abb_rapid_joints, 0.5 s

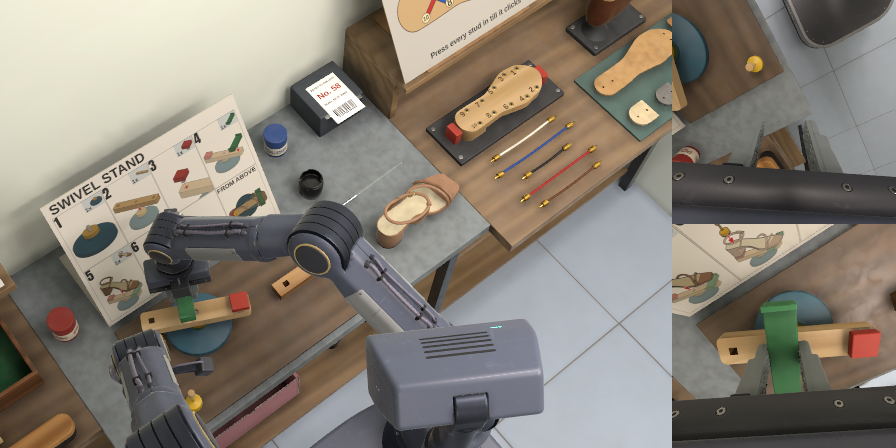R joints -26 67 -4 64 -17 60 59, 562 31 929, -1 -1 -100, -42 -91 1, 29. L joints -32 21 -28 118 -14 45 71, 382 189 1013, 0 -1 -100, -83 55 -1, 40. Torso joints 588. Base. Camera -161 325 2590, 35 -32 -88, -62 -78 4
T_ROB_R: MoveAbsJ [-26.1,66.6,-3.9,63.6,-17.4,59.9,59.1], vmax, fine, tool0;
T_ROB_R: g_MoveTo 28.6;
T_ROB_L: MoveAbsJ [-31.7,21.4,-28.2,118.4,-13.6,44.9,71.2], vmax, fine, tool0;
T_ROB_L: g_MoveTo 40.3;
Set_torso [588.4];
Set_base [0.0,0.0,0.0];

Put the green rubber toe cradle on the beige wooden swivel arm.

T_ROB_R: MoveAbsJ [-27.7,70.7,-3.5,57.3,-16.9,62.3,60.1], vmax, fine, tool0;
T_ROB_R: g_MoveTo 0.0;
T_ROB_L: MoveAbsJ [-32.0,17.5,-31.9,119.9,-14.8,46.9,76.4], vmax, fine, tool0;
Set_base [0.1,-0.1,0.0];
